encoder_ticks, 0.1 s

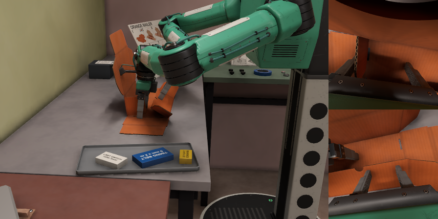R joints 72 26 -102 126 36 -94 110, 454 -57 41, 50 -5 -87, -12 -99 -1, 59. L joints 70 29 -91 105 65 -82 71, 529 67 15, 10 -1 -100, -11 -99 0, 108. Torso joints 646. Base. Camera 458 1380 465, -1 -95 -32, -100 1 1
2862,2346,890,3485,2462,975,3303,59,2850,2374,1011,3239,2792,1110,2859,108,646,0,0,2048

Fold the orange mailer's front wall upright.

2857,2351,887,3471,2459,997,3293,59,2840,2373,1002,3232,2790,1120,2839,108,644,0,0,2048
